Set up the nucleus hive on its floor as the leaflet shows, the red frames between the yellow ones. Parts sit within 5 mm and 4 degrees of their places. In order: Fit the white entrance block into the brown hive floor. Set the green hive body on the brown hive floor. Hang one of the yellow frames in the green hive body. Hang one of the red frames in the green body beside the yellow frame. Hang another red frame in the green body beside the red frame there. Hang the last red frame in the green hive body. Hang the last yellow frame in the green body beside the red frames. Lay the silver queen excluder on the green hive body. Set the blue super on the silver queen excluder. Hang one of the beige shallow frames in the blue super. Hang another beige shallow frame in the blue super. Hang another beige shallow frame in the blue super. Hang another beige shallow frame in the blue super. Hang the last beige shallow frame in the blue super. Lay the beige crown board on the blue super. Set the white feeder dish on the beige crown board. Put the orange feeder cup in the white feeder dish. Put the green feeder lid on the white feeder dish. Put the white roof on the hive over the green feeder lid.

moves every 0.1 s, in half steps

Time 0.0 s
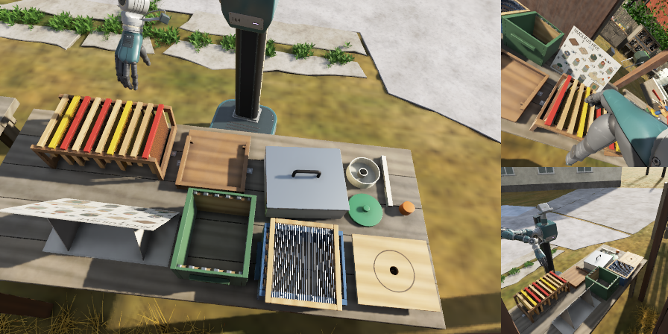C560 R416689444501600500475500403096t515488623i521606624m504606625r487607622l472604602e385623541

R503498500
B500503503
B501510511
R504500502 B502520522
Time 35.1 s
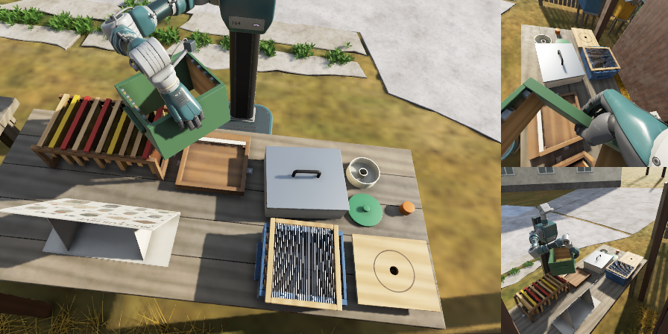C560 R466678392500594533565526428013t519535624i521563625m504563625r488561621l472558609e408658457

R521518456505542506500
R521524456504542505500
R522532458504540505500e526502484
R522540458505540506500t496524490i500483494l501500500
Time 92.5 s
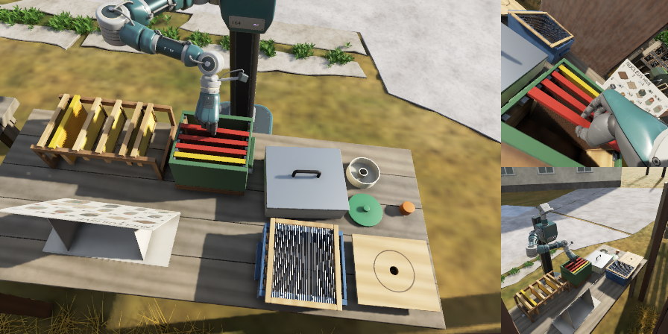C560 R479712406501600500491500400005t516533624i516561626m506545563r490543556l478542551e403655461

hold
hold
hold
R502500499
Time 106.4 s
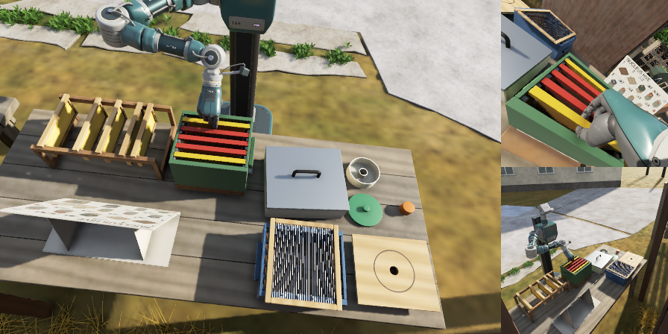C560 R479713415500600500490501401006t515532624i515562625m507545563r490543556l478542551e402656462

Rt499495500i500503500
R503500503i500503500
Rt499496501i499503500
R503502503t499498501
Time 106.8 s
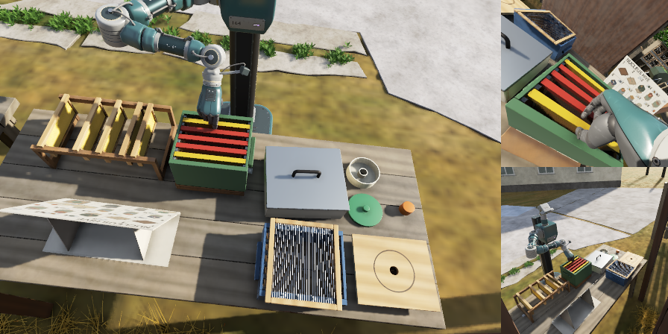C560 R480713415500600500490500401009t515530624i515565625m507545563r490543556l478542551e402656462

Rt500501501
hold
Rt501502501i500502501
Rt501503500
Ri500501500
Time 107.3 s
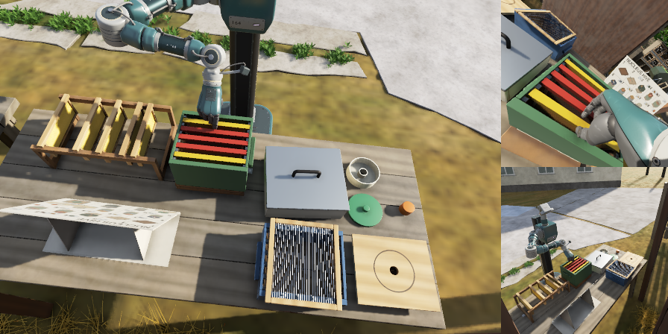C560 R480713415501600501490501400008t515532625i515566626m507545563r490543556l478542551e402656462

Rt501502498i500500499
Rt501499498
R501496502t501497498i500499500
R501488502t500496499
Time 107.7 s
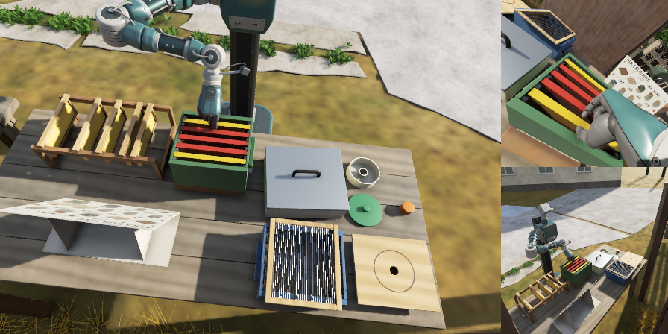C560 R480712415500600501490501401009t515531623i515566625m507545563r490543556l478542551e402656462

R501472502t500496500
R503458503t499499501
R504454502t500501501i502501500
R503460500t500502501
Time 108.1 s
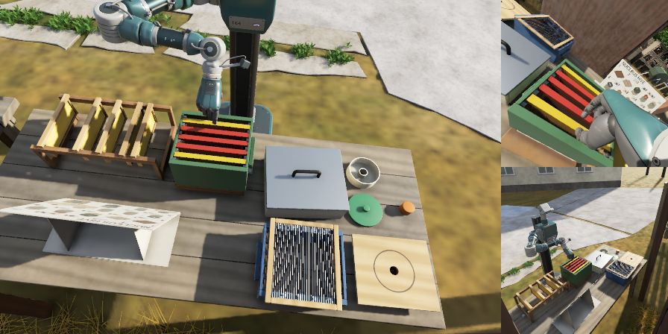C560 R480705415500600501490501400011t515530624i516566625m507545563r490543556l478542551e402653462

R501474502t500502501
Ri502501500
R501498502t500501500
Ri502501500
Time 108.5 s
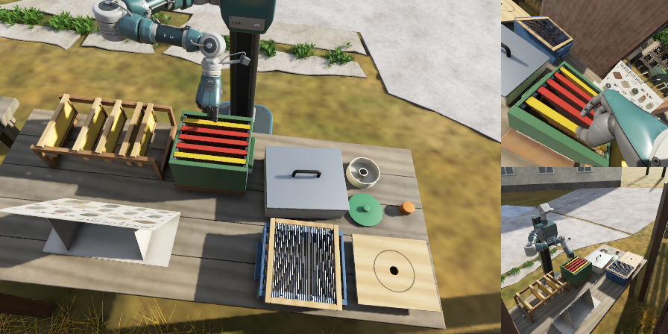C560 R479703415500600501490501400009t515531625i518567625m507545563r490543556l478542551e401651463

Ri502500500
Ri502500500
R506500501t500493500i498501500m499499511r500497510l501497508
R519498492t500488500i495507500
R537498479t500483500i496513500e535494470
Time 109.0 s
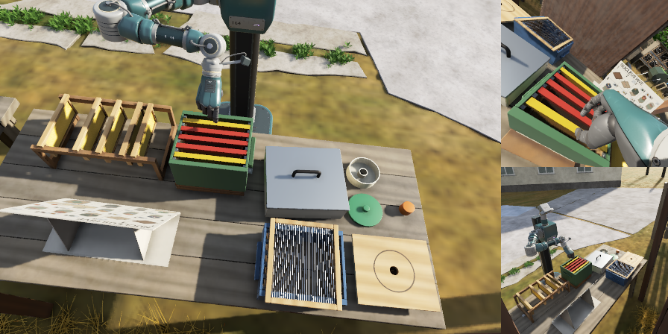C560 R480703415500600501490501400012t515528624i519568625m506543568r490541560l479540555e403652462

R564498465t500482500i497517500l500500503e555494454
R582498452500502500500t500481500i499518500e577492443
R594498445t500481500i499518500
R597494442t500482500i500516500
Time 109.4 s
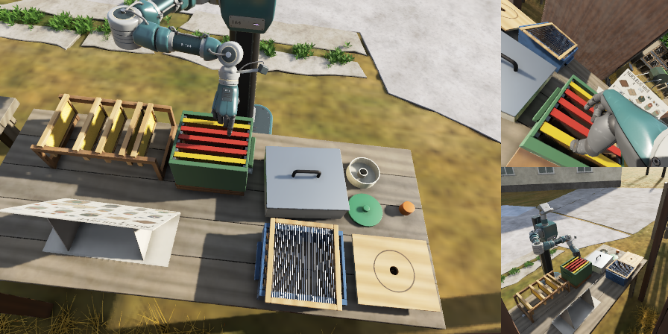C560 R496702405500600501489501401048t515504625i515591626m506544574r490540566l479539560e417650451

R596498446t500484498i500515498
R587504451
R561516464
R534528482497502500500e532512489
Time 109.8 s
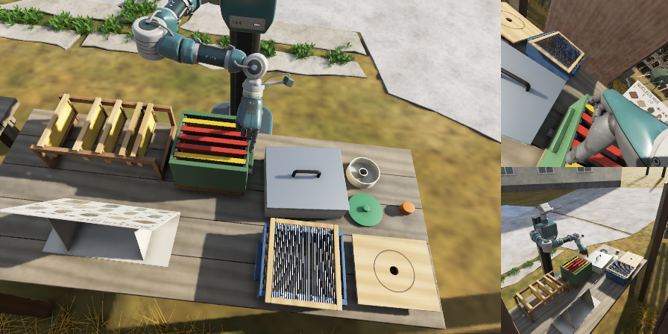C560 R511703395500600501489501401070t515489623i515605624m506544574r490540566l479539560e435652443

R512524495
hold
hold
hold
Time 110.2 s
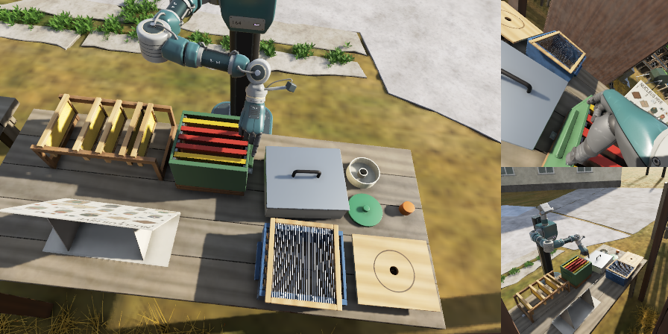C560 R514706394501600500488500401072t515488623i515606624m506544574r490540566l479539560e436653442

hold
hold
R501500502
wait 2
R501516502
R501532502500498500500
R500540503
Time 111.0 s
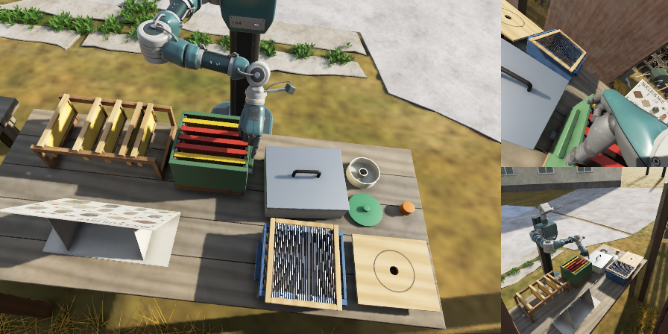C560 R514709394500600501488501401072t515488623i515606624m506544574r490540566l479539560e436655442

R500536503
R495526504
R490514503
R487504503
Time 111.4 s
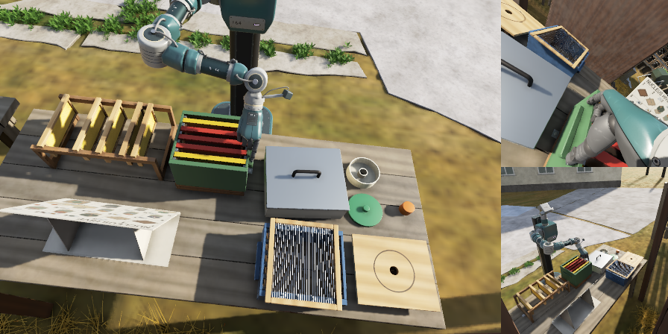C560 R512715394501600501489501401072t515488623i515606624m506544574r490540566l479539560e435658443

R487500503
hold
Ri499500500
Rt498500500
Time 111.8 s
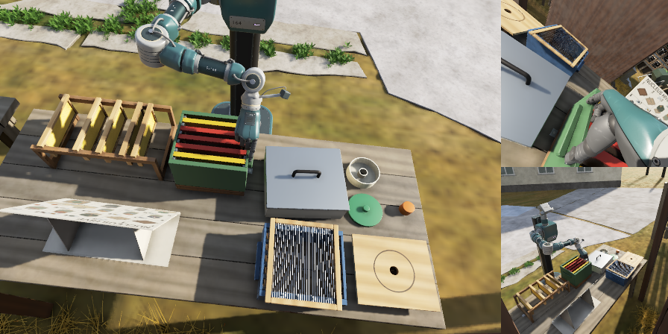C560 R511715394501600500489501401072t517488623i516606624m506544574r490540566l479539560e433658443

hold
Rt497500500
R506484501
R510466499i498500500
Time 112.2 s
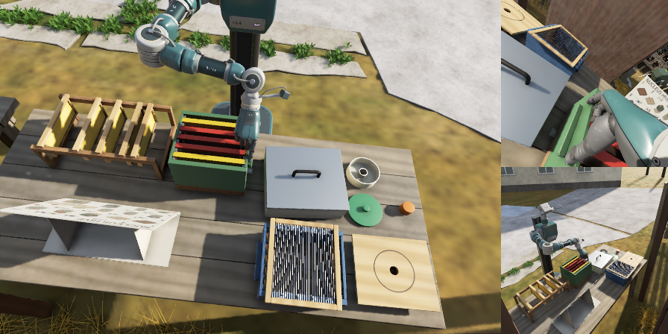C560 R511715394501600501489501401072t516488623i516606624m506544574r490540566l479539560e433658443

R510454499e509468498
R507456502501500502500t500501500i499500500e509472498
R507468502t501500500i501500500e509482498
hold
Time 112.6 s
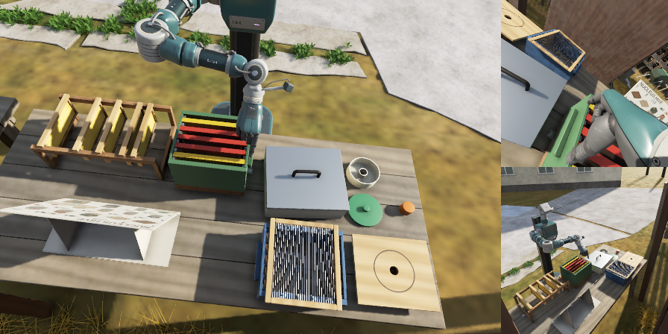C560 R512706394500600501489501401071t514488623i514605624m506544574r490540566l479539560e435653443

hold
hold
hold
hold
R501500502
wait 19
B504502503
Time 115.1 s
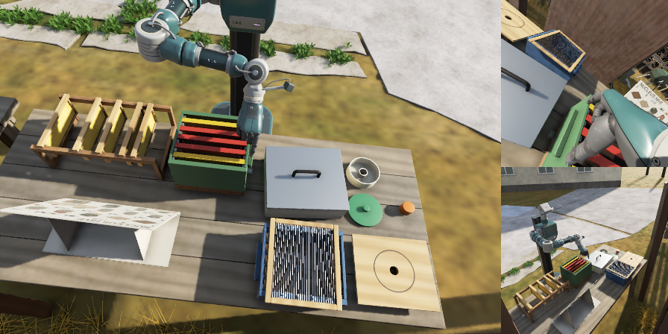C560 R512706394500600501489501401072t515488623i515606624m506544574r490540566l479539560e435653443

B511505508
B521510516
B530515522
B538519528
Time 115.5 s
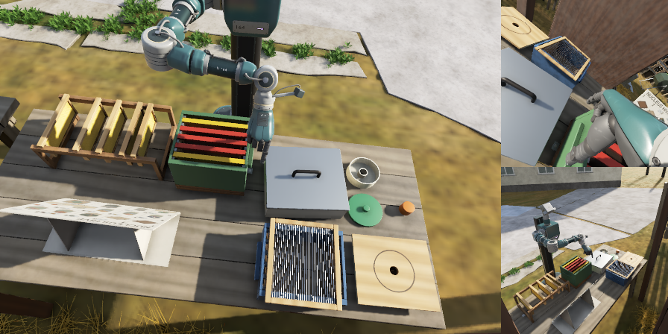C560 R522706385500600501494501400072t515488623i515606624m506544574r490540566l479539560e442653433

B544522532
B549524536
B551526539
B552527540
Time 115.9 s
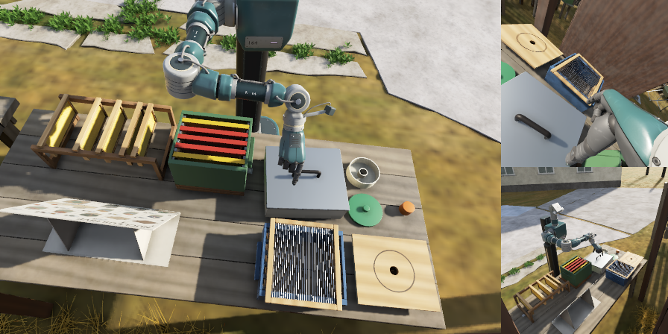C560 R547707367500600501504501400072t515488623i515606624m506544574r490540566l479539560e460653407

B552527539
B550526537
B546524535
B541521532
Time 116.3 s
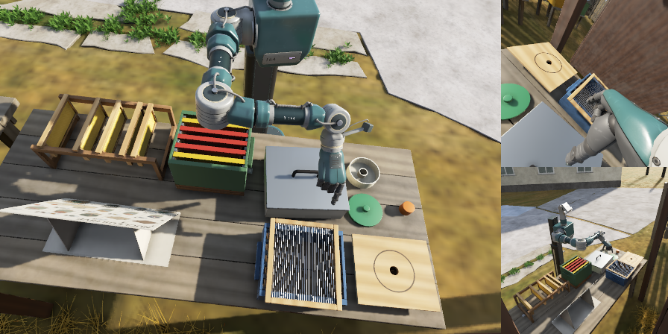C560 R570707353500600501514501401072t515488623i515606624m506544574r490540566l479539560e483652382

B535517526
B527513520
B518508513
R498498504 B509504507
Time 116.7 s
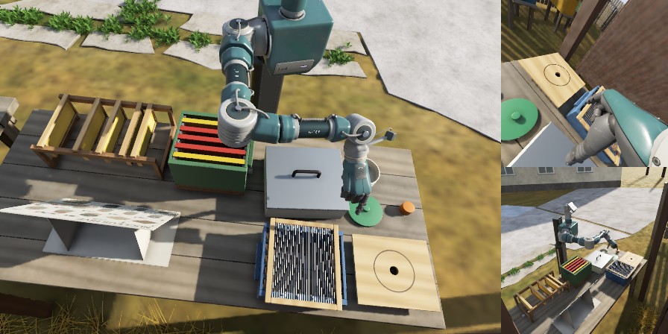C560 R587707345500600501520501402072t515488623i515606624m506544574r490540566l479539560e497652369

hold
hold
hold
hold
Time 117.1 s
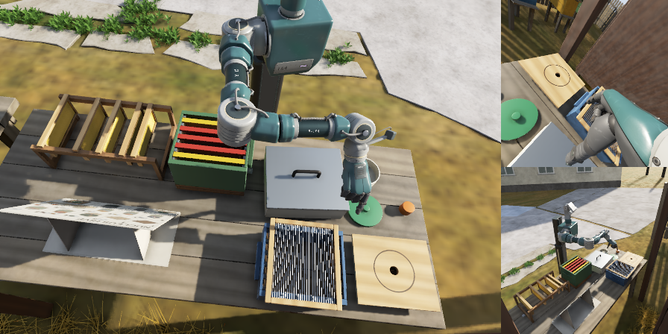C560 R586706346500600501520501402072t515488623i515606624m506544574r490540566l479539560e498652369

hold
hold
hold
R502500499
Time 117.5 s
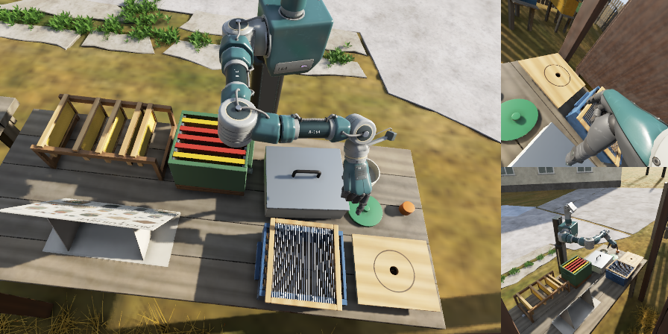C560 R587706345500600501520501402072t515488623i515606624m506544574r490540566l479539560e498653368

R499508477500504500500
R497520453500510500500
R494532421500516500500
R493540399500520500500
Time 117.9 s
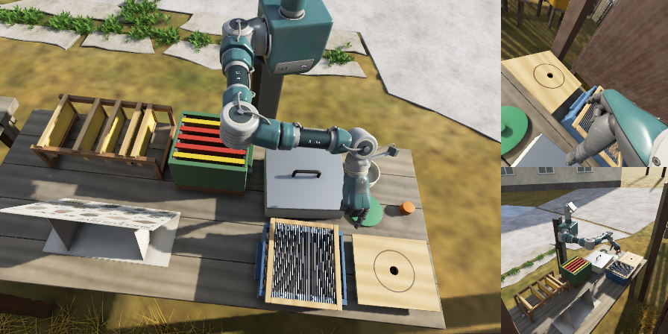C560 R586710336500600501514501401072t515488623i515606624m506544574r490540566l479539560e499655368

R492546384497522500500e533526501
R492548381497522500500e545526504
R493546383497522500500e558530507
R493542391499522498500e570534509
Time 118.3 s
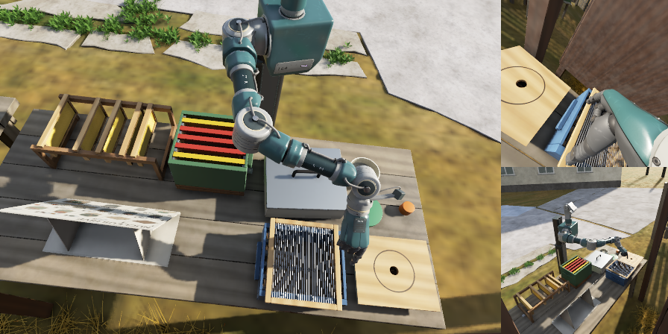C560 R584721309500600502497502400072t515488623i515606624m506544574r490540566l479539560e508661369

R495534413497518500500
R496520439497512500500
R498512470497506500500
hold
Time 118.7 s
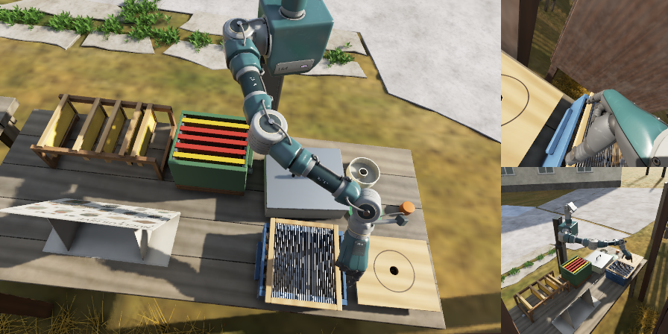C560 R583725297501600501489501401072t515488623i515606624m506544574r490540566l479539560e518665371

hold
hold
hold
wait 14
R498514504
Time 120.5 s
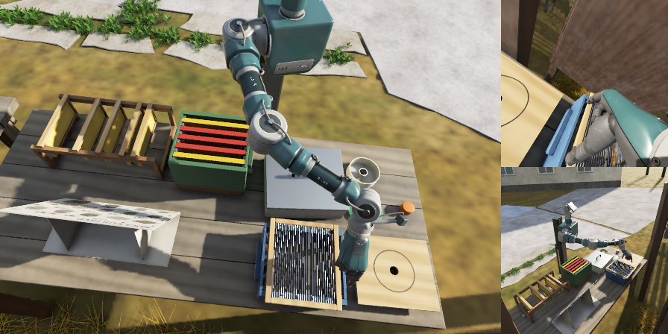C560 R583725298501600501489501401072t515488623i515606624m506544574r490540566l479539560e518665371

R497530503
R493536504
R490526503
R483514504
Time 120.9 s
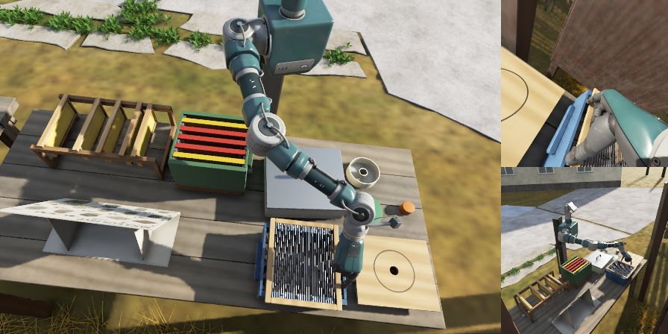C560 R582732298501600501489501401072t515488623i515606624m506544574r490540566l479539560e517669371

R478504505
R471500506
R467500507
R463502505e465494493
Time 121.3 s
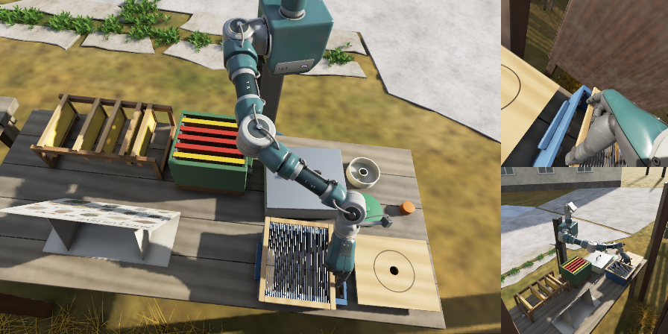C560 R576732299501600500489501401072t515488623i516606624m506544574r490540566l479539560e510669370

R467502504i499500500
R480500504
hold
hold
hold
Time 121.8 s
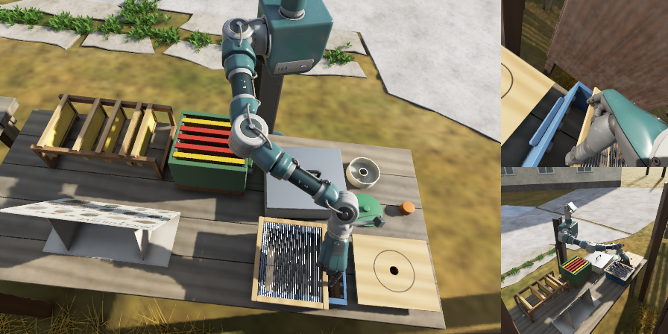C560 R572733299501600500489501401072t515488623i515606624m506544574r490540566l479539560e505668369

hold
R504486502
R507472502
R508466501
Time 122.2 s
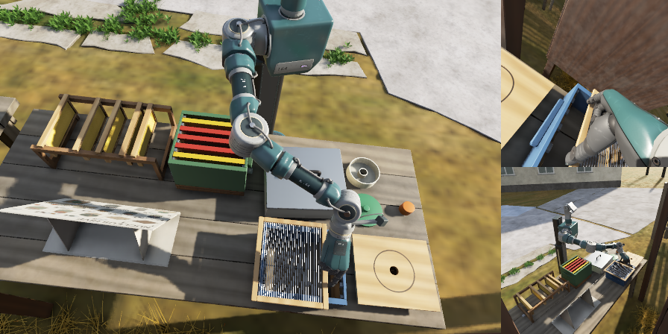C560 R573729299501600501489501401072t515488623i515606624m506544574r490540566l479539560e506667369

R507470502
R504480502
hold
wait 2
Ri501500500m500500501
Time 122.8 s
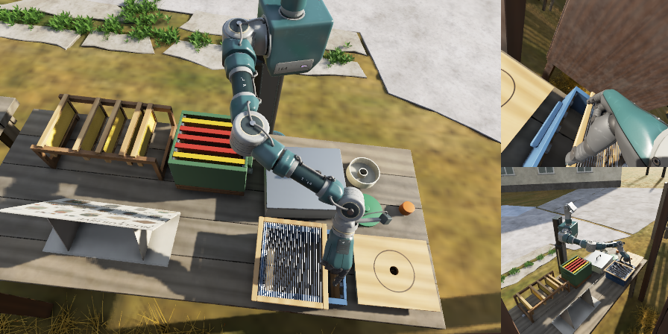C560 R573726299501600501489501401072t515488623i515606624m506544574r490540566l479539560e506665369

Ri502500500m500501512r500499505l500500501
Ri504500500m499509532r499502527l502497513
Ri505500500m498537547r498529551l499509538
Rm498559538r498555550l493541547
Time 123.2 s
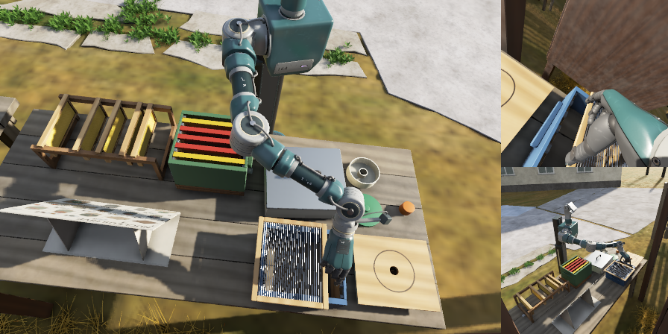C560 R573726299501600501489501401081t515488623i519605624m504563616r489550606l480539586e506665369

Rm499553519r498564528l491565529
Rm500527502r500537507l493552508
Rm500511499r500517498l499526495
Rr500507499l501510495
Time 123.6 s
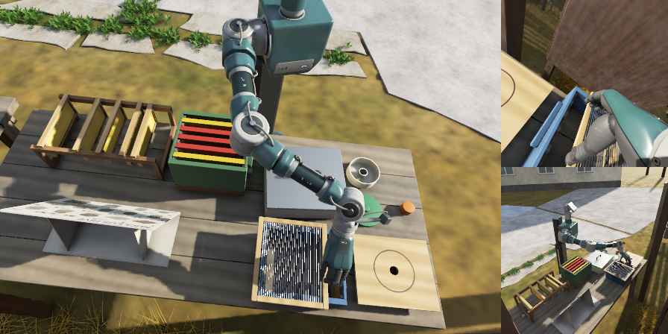C560 R573726299501600501489501401096t515488623i521605624m504604625r488602622l471599605e506665369

R494486502502504496500t500511502i500489502m500494501r500497499l501490504
R483466504506510492500t500517501i500484501m500487500r500489500l501490504
R461454504513520484500t500516501i500484501r500489500
R440460506522532474500t500512500i500488500m500489500r500489500l500492501
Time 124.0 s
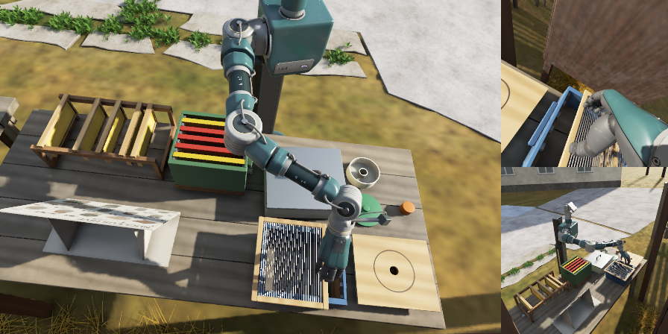C560 R568720299509599506480508402072t515504624i521589625m504593625r488593622l473588610e502663369

R423470504527540467500t500511500i500488500m500488500r500489500l500490500e429494499
R420476507530542464500t500514500i500488500m500488500r500489500l499493499e423496504
R425476508529542463500t500512500i500488500m500488500r500489500
R427478509529542466500t500510500i500488500m500488500r500488500l499495499
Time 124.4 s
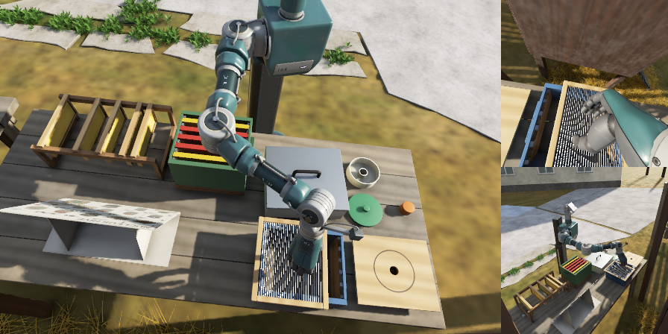C560 R553715300538591519458535416043t515518624i521574625m504579625r488580622l472579609e486662369

R428482508529542466500t500509500i500495500m500488500r500488500l500496500
R428482508530542464500t500507500i500495500m500495500r500495500l500495500
R430482509530542464500t500503500m500495500r500494500l500495500
R430484509529542466500t500499500i500499500m500499500
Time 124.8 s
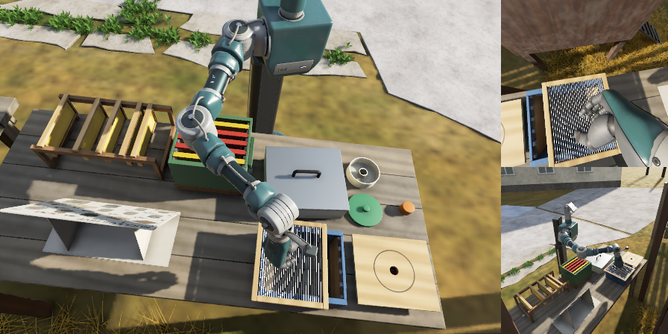C560 R540710302565573521448562441029t515525624i520568625m504570625r488570622l472572609e472665373

R431486511527542464500t500504499i500497500m500497500
R431490511529542463500t500502500i501499500
R429496512530542464500t500505499i500497499e443516529
R429506512529542466500t500499500i500501500e443520535
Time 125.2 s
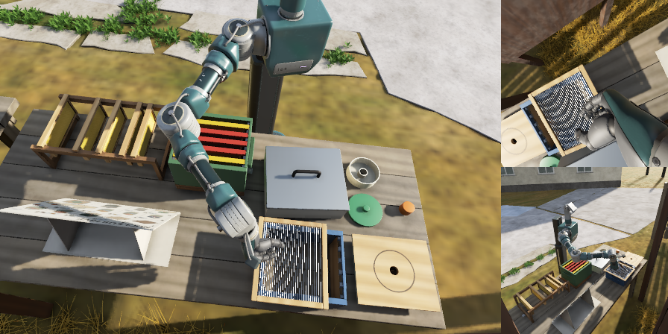C560 R526708303586551511454584472024t515528624i521566625m504568625r488568622l472570609e459669378

R428524513529542466500t500499500i500501500e444528539
R426548515529540466500e448538541
R434574511524536469500
R450602508518526477500
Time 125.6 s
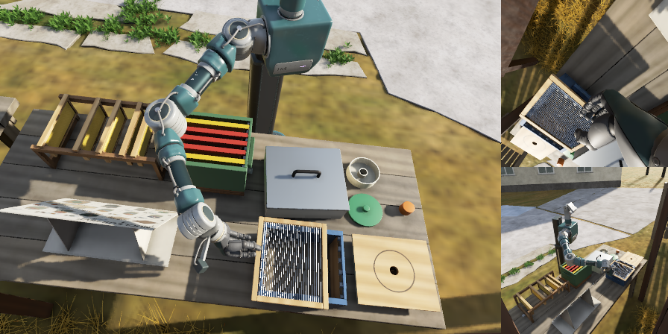C560 R513716304595531495469595496026t515526624i521567625m504567625r488568622l472570609e448676387

R470606507511516485500
R487586506505508493500
R497552505
R501522504500500500500
